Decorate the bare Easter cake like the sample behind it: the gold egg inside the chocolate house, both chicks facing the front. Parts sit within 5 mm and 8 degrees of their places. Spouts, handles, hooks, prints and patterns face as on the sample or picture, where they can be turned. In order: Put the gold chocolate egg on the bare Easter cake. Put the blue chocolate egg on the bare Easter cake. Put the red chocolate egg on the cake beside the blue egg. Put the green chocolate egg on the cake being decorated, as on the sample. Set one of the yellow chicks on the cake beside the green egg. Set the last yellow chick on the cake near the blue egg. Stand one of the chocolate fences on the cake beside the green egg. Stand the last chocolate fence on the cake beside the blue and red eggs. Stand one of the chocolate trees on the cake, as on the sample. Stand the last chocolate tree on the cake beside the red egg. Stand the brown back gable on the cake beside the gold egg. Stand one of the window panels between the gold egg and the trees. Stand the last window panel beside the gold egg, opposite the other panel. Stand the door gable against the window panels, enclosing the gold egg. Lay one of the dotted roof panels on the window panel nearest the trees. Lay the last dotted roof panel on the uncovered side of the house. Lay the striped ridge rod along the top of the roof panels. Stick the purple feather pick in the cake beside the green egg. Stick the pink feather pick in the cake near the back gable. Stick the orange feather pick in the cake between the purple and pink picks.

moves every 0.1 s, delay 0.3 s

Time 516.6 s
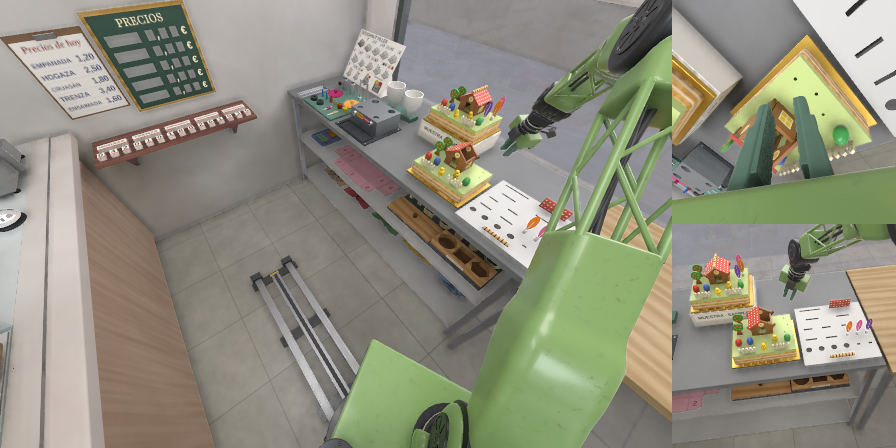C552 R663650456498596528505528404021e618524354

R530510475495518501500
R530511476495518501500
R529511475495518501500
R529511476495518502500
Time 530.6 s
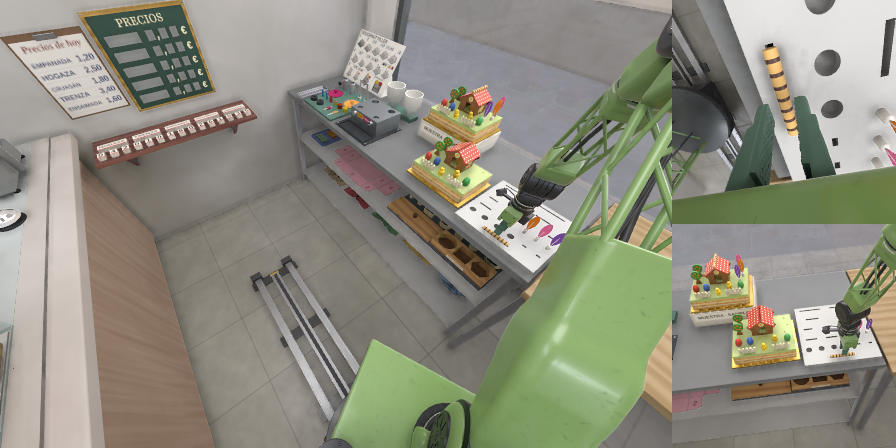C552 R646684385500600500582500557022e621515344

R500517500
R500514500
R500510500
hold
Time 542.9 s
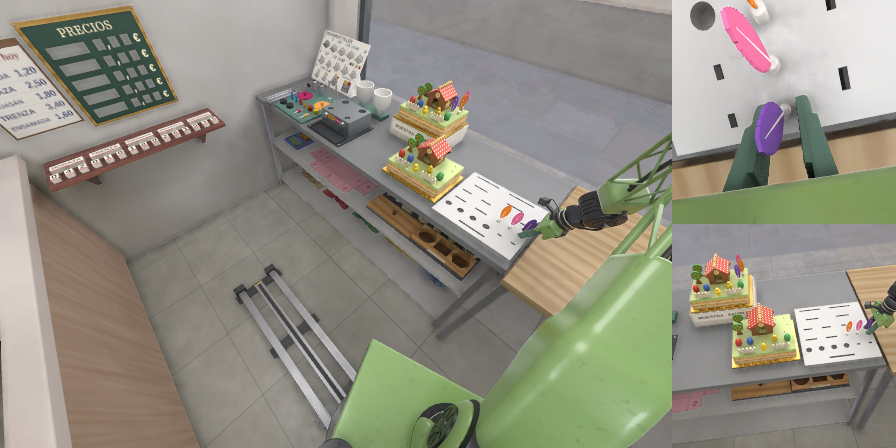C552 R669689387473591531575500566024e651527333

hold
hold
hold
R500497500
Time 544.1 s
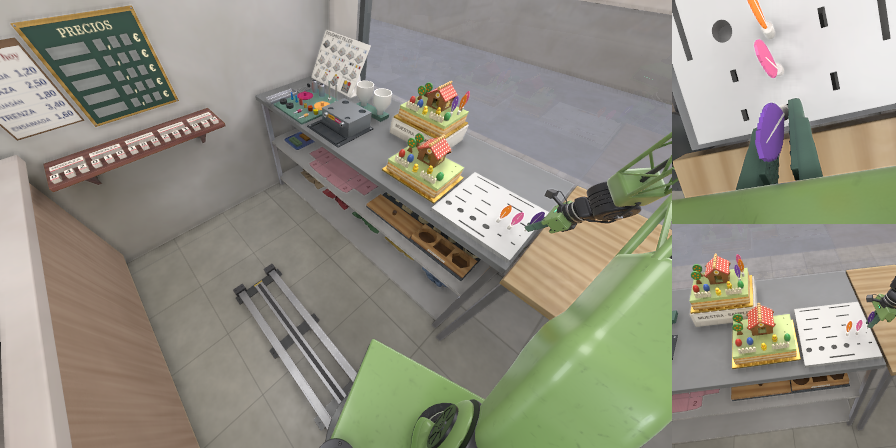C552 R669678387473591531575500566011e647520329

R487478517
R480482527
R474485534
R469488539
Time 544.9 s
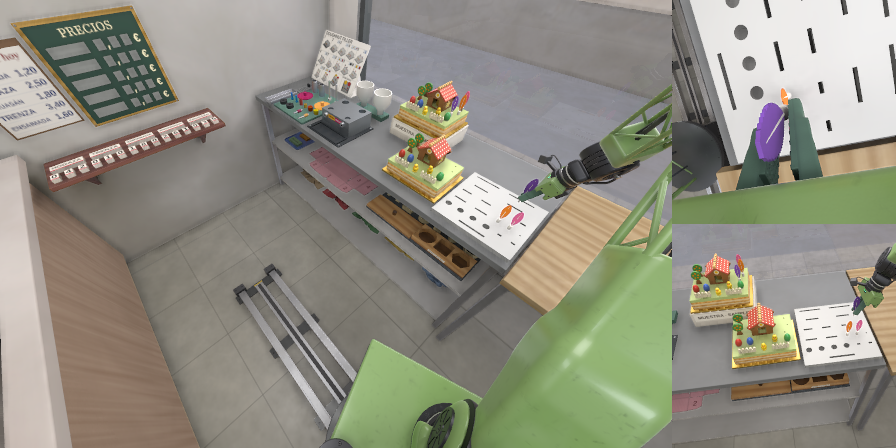C552 R655657405473591530575500566011e630508329

R468499542
R467501542500500500500
R467503542
R468506542
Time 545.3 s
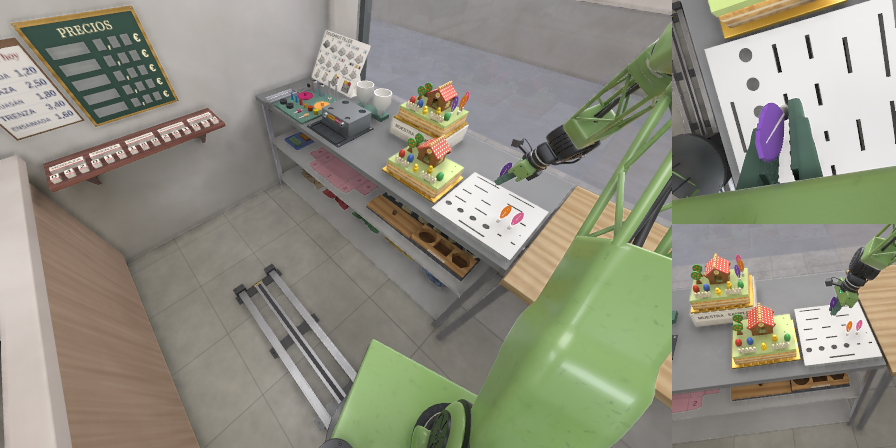C552 R641656423473591530575500567011e620509338

R468509541
R469512540
R470516539
R474520534
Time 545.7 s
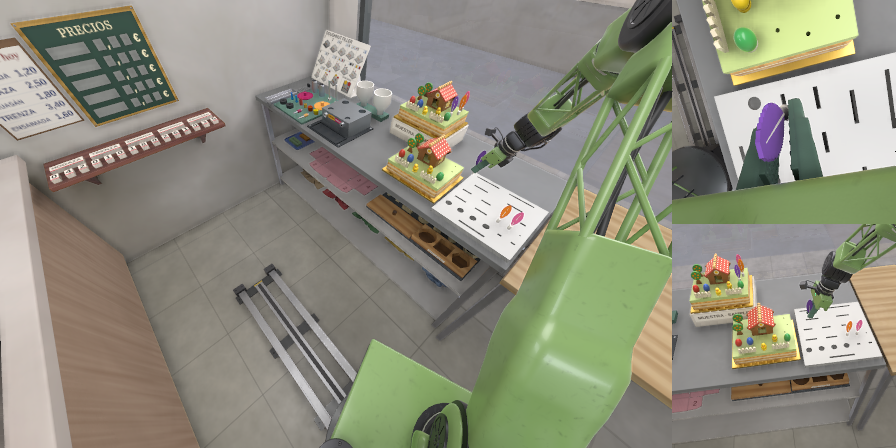C552 R627658441473592530575500567011e611515349

R480523525
R488522516
R494518508
R498511503
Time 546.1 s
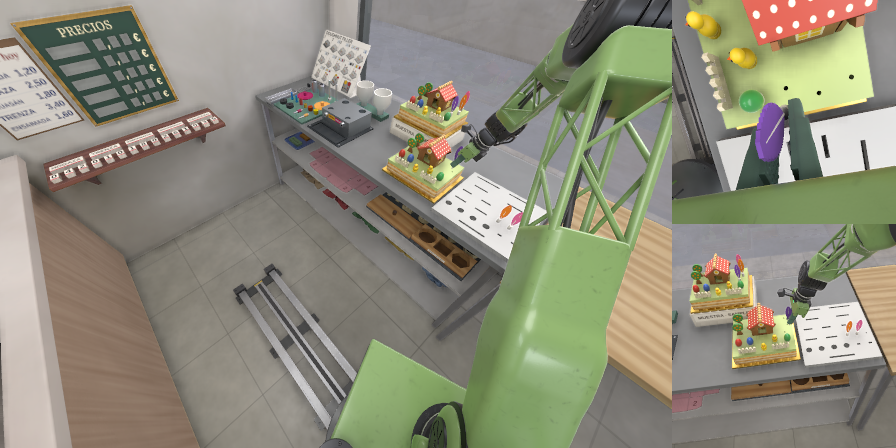C552 R615665457473592530575500567011e604523361

hold
hold
hold
R500504499
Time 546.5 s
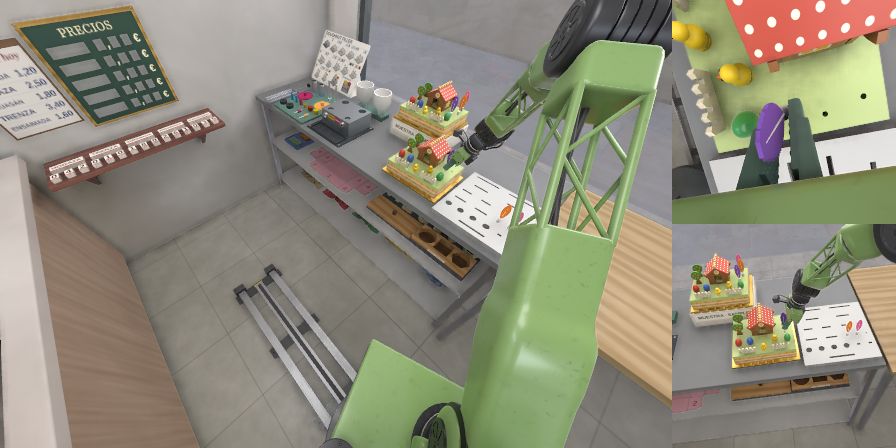C552 R612671460473591530575500567011e602529366

R500508500
R500509500500499500500
R500507500
R500507500
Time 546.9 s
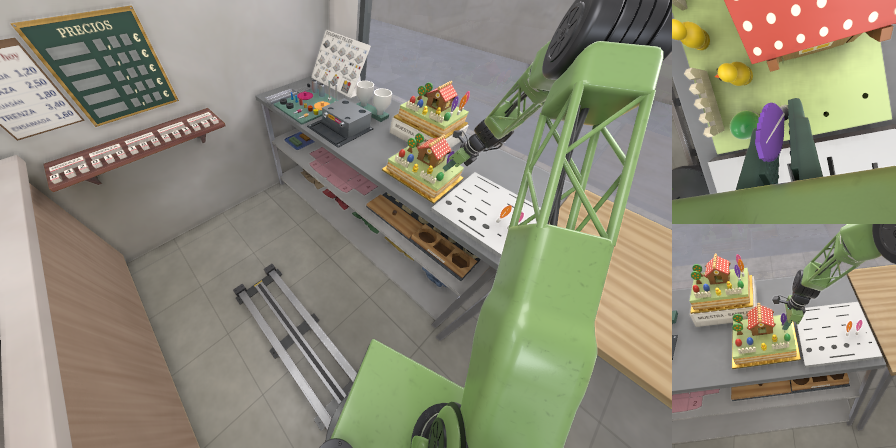C552 R612672460473591530575500567011e602530366

R500509500
R500509500
R500509500
R500506500
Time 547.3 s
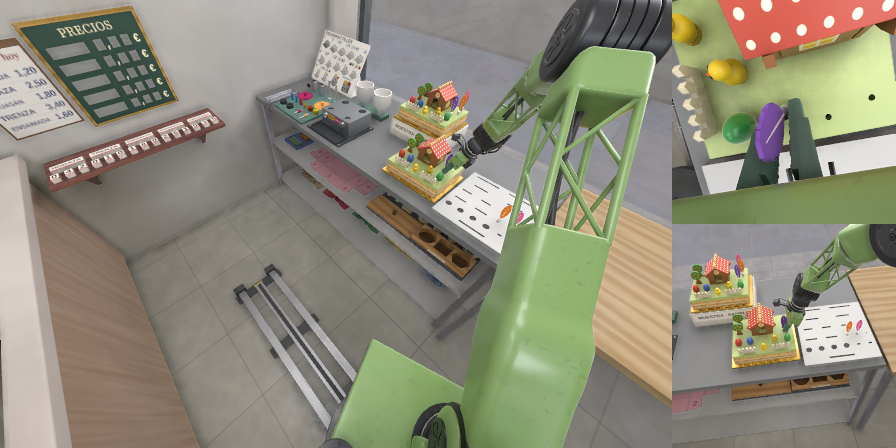C552 R612676460473591530574500567011e603532368

hold
hold
R500502500
R500500500500500500508
hold
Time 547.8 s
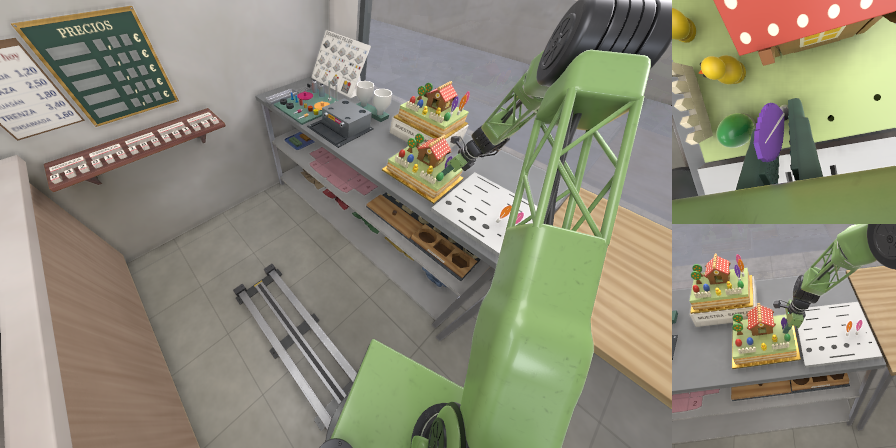C552 R612678460473591530574500567011e603534369

hold
hold
R500499501
R500494501
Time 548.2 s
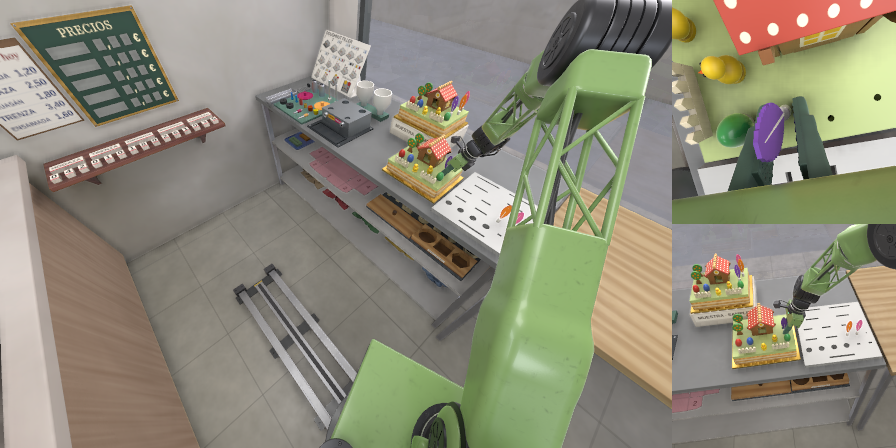C552 R612678460473591531574500567019e603533369

R500486500
R500472499
R500462500
R500460500
R501466499
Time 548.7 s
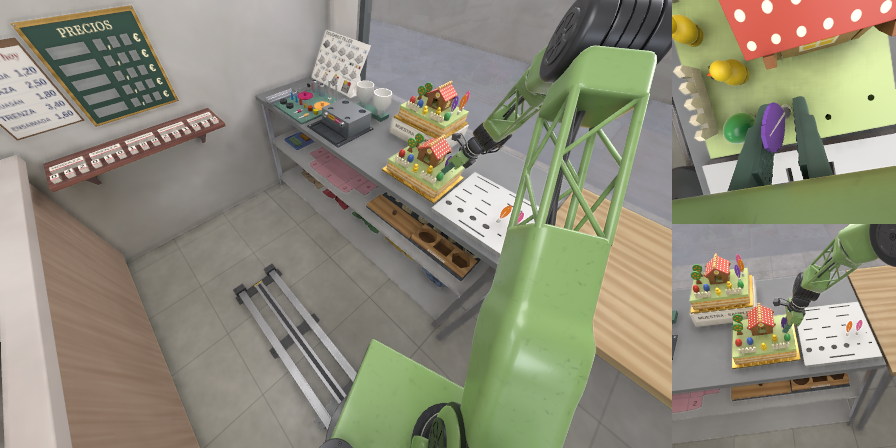C552 R612675460473591530574500567019e603532368

R505476494
R510484487499500500504
R518491477
R525494468
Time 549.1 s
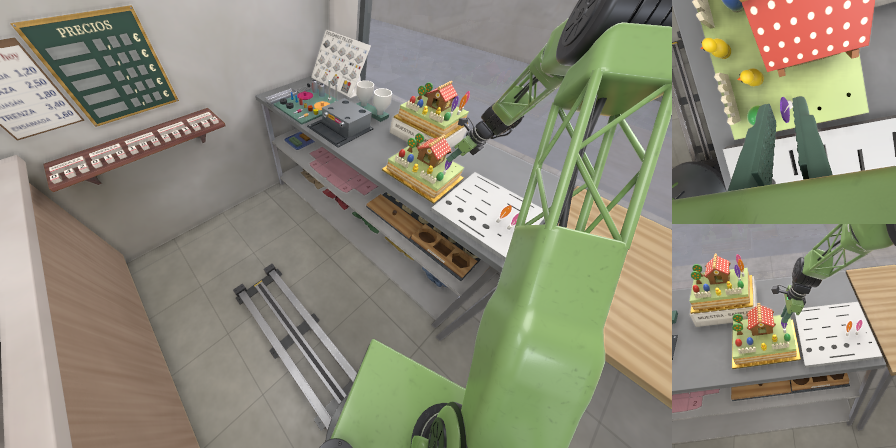C552 R612658459473591531574500567019e601523361

R530495461
R532497458
R533500457500501500500
R533502457
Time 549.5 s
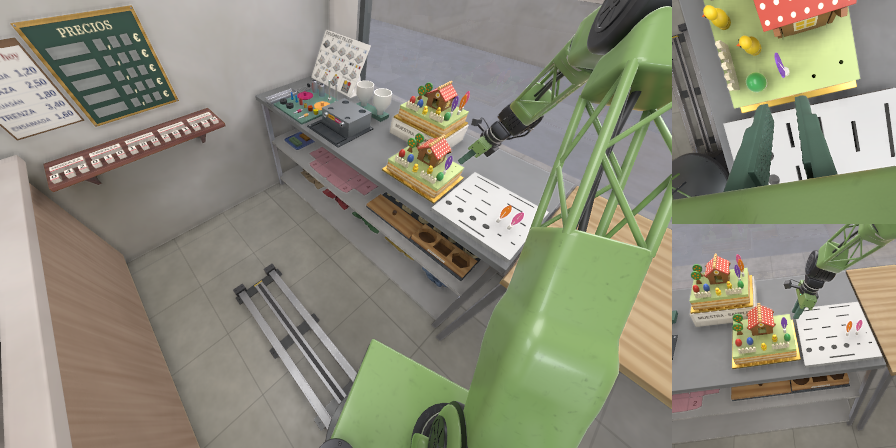C552 R621654448473591530574500567023e604517354

R532503457
R533504458
R533505457
R533507457
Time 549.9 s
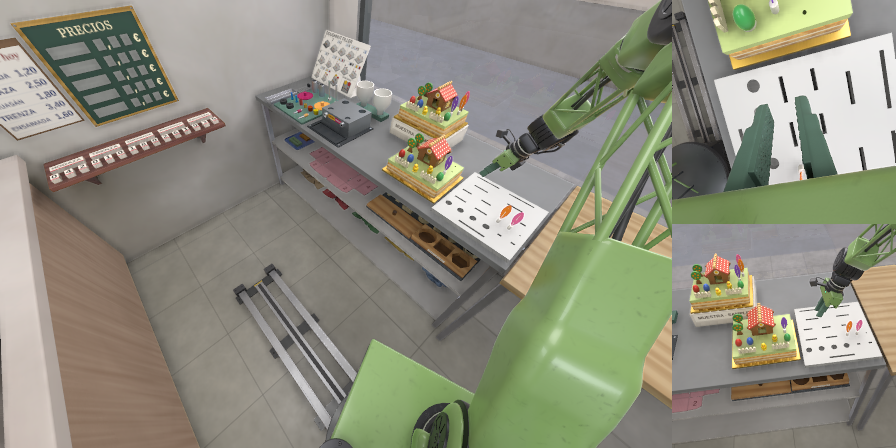C552 R635654429473591531575500566023e614511344

R532510458
R531513459
R528515464
R522516471
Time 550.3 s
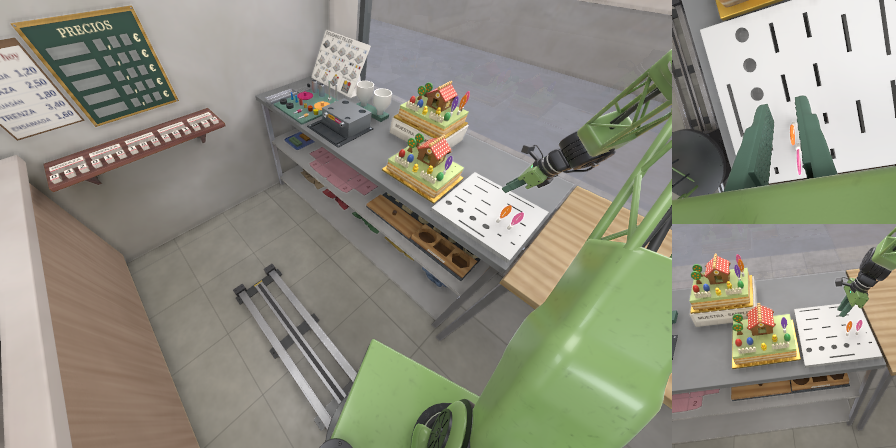C552 R650657411473591531575500566023e624508334

R514515482
R507513491
R502508497
hold
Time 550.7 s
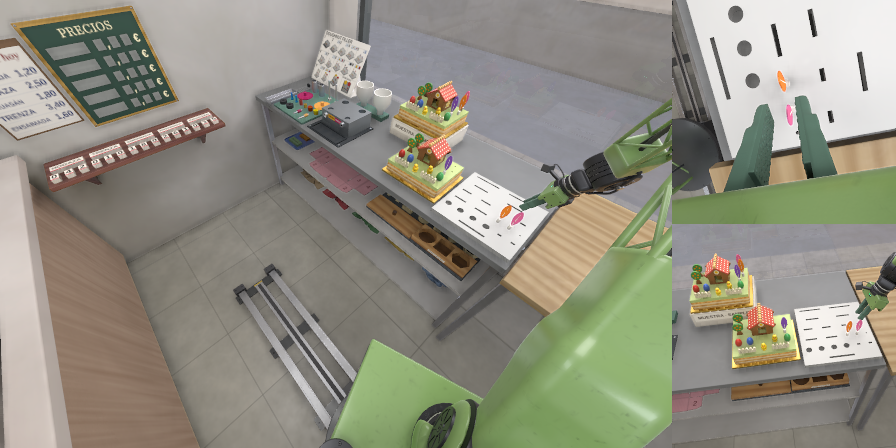C552 R660663397473591531575500566023e634510328

hold
hold
R500507501
R500516500
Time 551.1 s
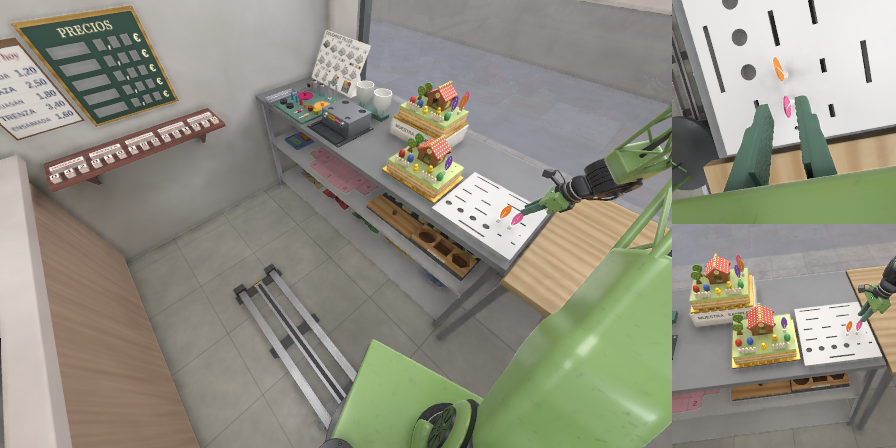C552 R662666395473591530575500566023e637512328

R500529500
R500537500
R500541501
R500538500500501500500
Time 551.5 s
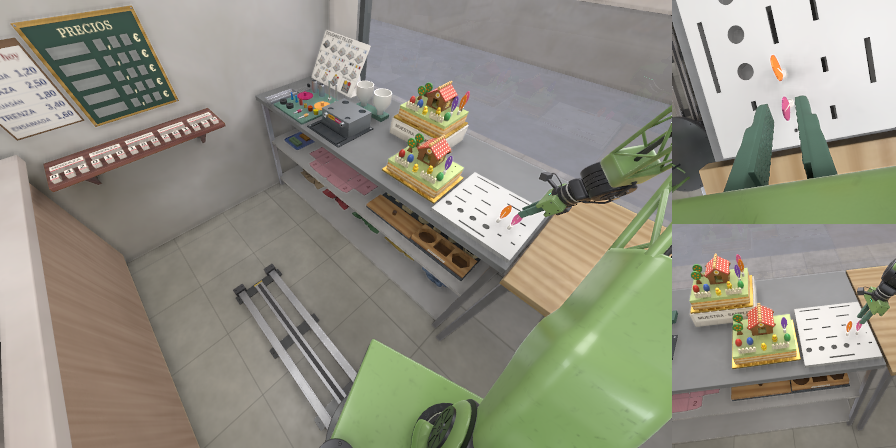C552 R662671395473591530575500566023e638514330

R500527500
R501517500
R500508500
hold
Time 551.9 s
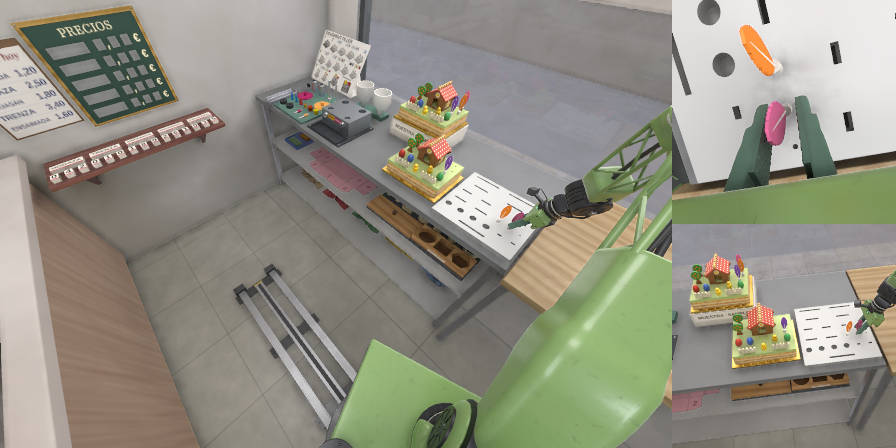C552 R661686395473591530575500566023e644525337

hold
R500500500500500500486
hold
hold
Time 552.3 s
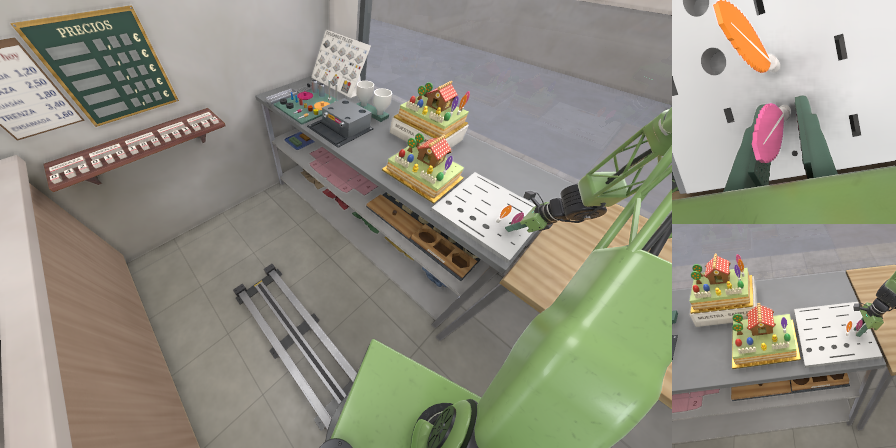C552 R662690396473591531575500566023e646528339

hold
hold
hold
R500499500
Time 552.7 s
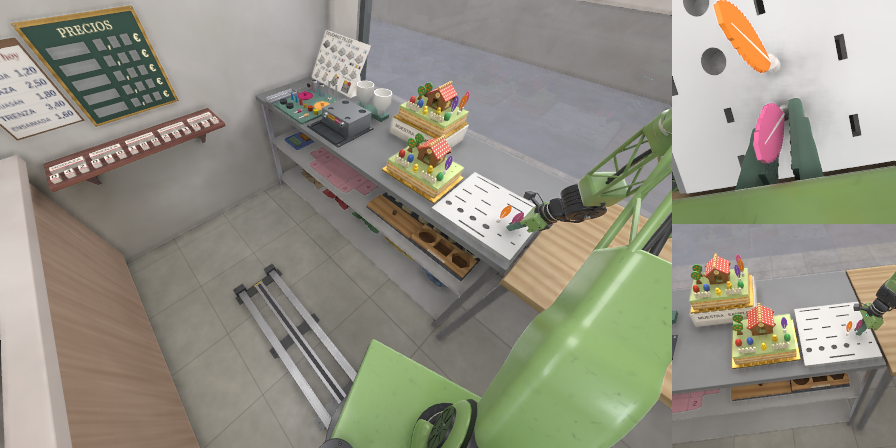C552 R661690396473591530575500566012e646528339

R500494500
R500488500
R500480500
R500473500
R500464500
R500457500
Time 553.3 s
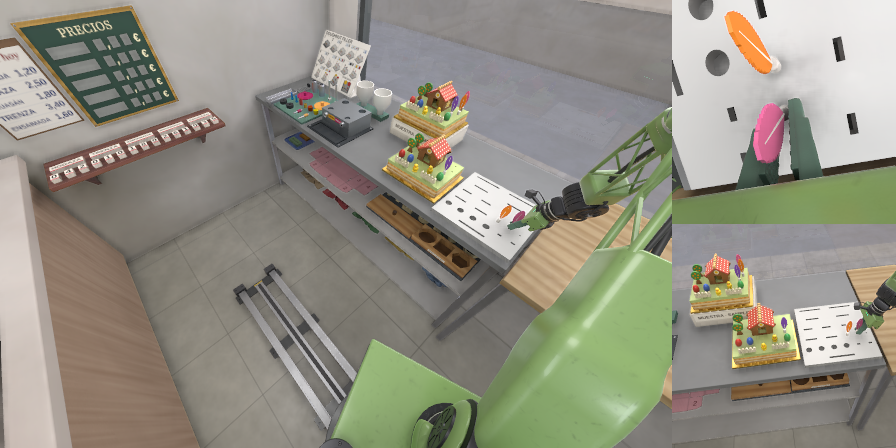C552 R661688396473591530575500566011e645526338

R499461501
R498470505
R495478514
R490482523
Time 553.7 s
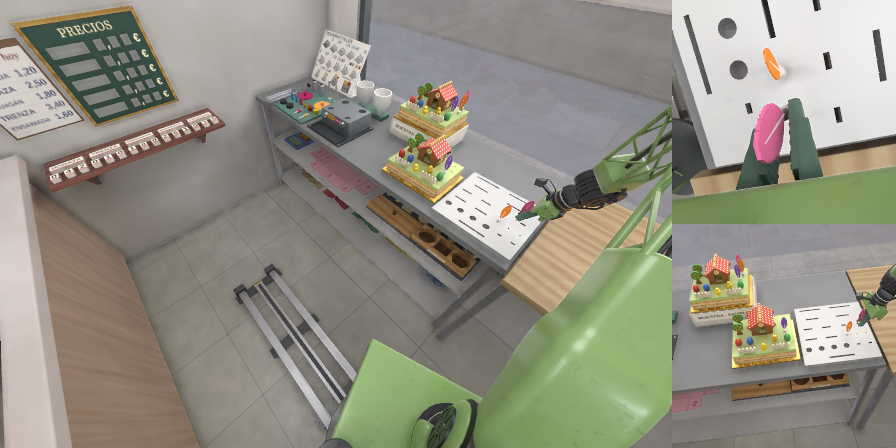C552 R661673395473591531575500566011e639516331

R485487535
R482491544
R480494548
R479496549
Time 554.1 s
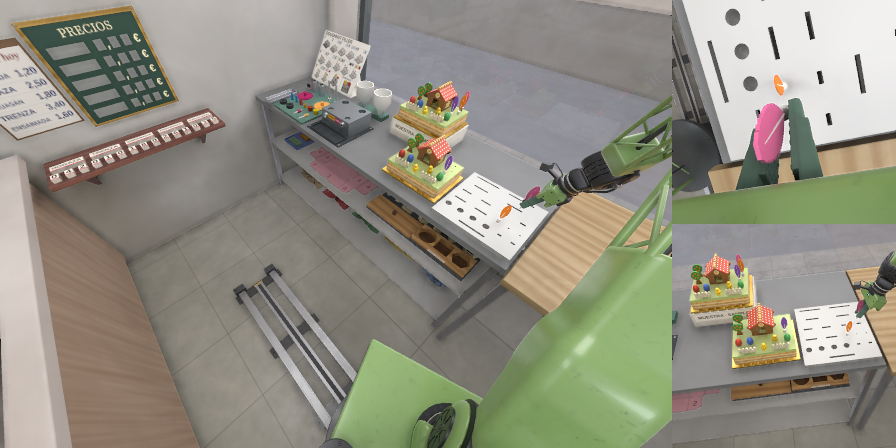C552 R659662401473591530575500566011e633510330

R479500549501499500500
R479502549
R480503548
R479504548500500500500
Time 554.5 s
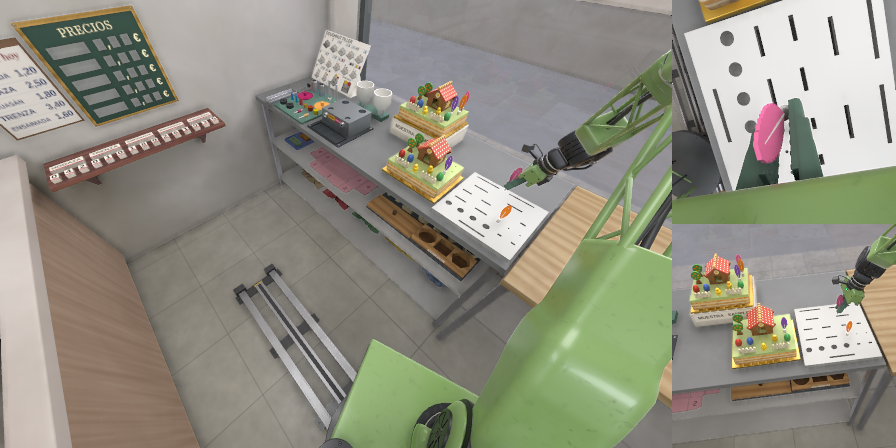C552 R651659421473592530575500566011e625513339

R479506549
R480508549
R480511548
R480514546
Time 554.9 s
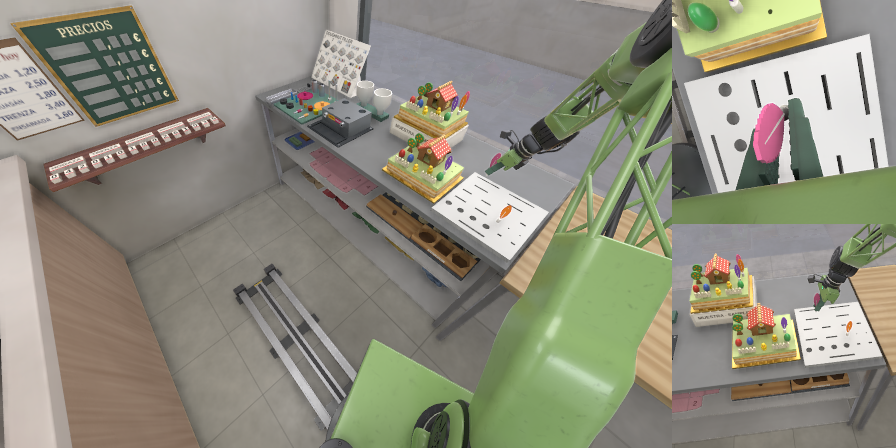C552 R642660442473591530575500567011e619521351

R483516540
R487517532
R492515520
R496512510501500500500
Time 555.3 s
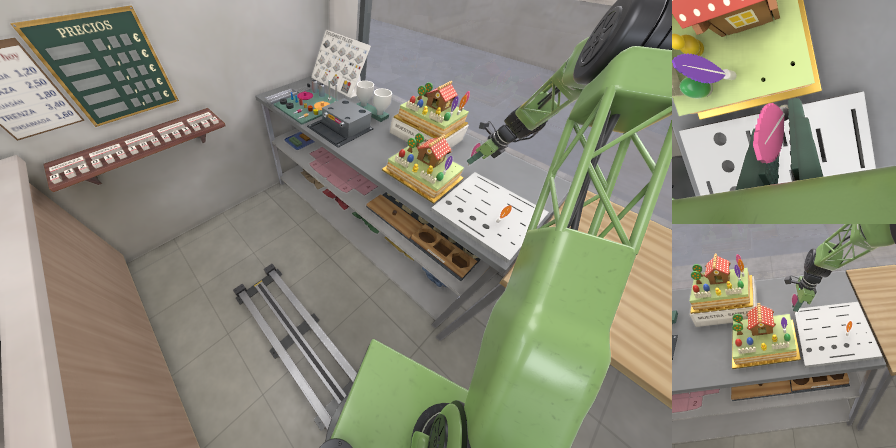C552 R633665463473592530575501567011e613532364

R499507503
R500502501
hold
hold
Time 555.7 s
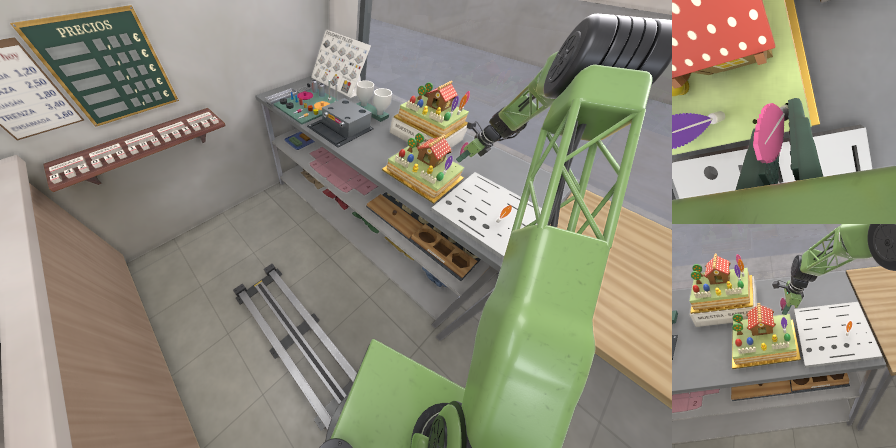C552 R629671472473592530574500567011e611540370

R499504500
R499508500
R499510500
R500508500
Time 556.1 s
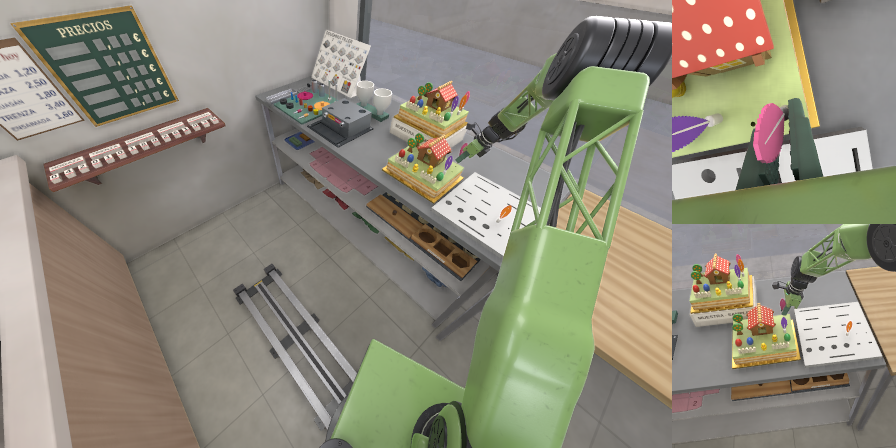C552 R629672473473591530574500567011e611541371

R500508500
R500509500
R500509500
R500508500
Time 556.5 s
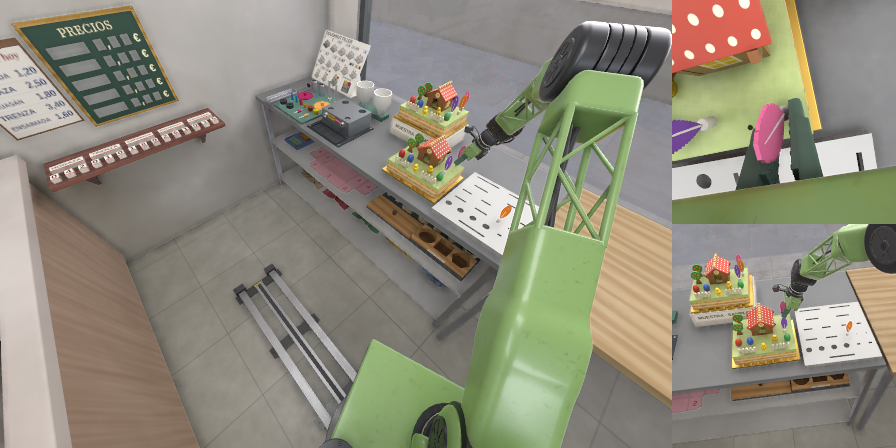C552 R629675473473591530574500567011e612543372

R500505500
hold
hold
R500502500
